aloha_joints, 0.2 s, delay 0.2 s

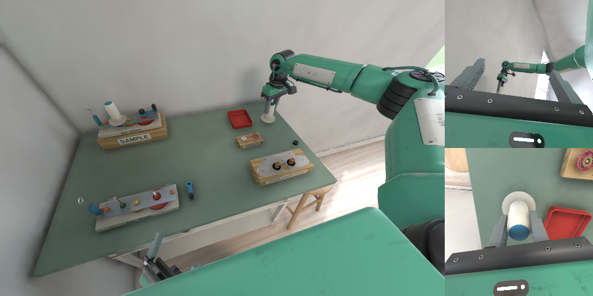R joints 94 51 -100 75 -86 84 8, 685 -425 90, 1 0 -100, -26 96 0, 35. L joints -47 4 -17 126 145 -61 -136, 239 54 97, 48 -52 70, -80 -59 11, 110. Torso joints 579. Base. Head -17 48. Camera 128 -25 548, 64 -19 -75, -29 -96 0
[-0.818, 0.064, -0.304, 2.205, 2.532, -1.069, -2.375, 1.00, 1.647, 0.896, -1.747, 1.308, -1.496, 1.461, 0.137, 0.32, 0.579, 0.000, 0.000, 0.000, -0.296, 0.838]

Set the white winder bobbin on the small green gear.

[-0.819, 0.065, -0.306, 2.211, 2.530, -1.064, -2.373, 1.00, 1.710, 0.877, -1.761, 1.531, -1.481, 1.486, 0.375, 0.23, 0.577, 0.000, 0.000, 0.000, -0.293, 0.839]
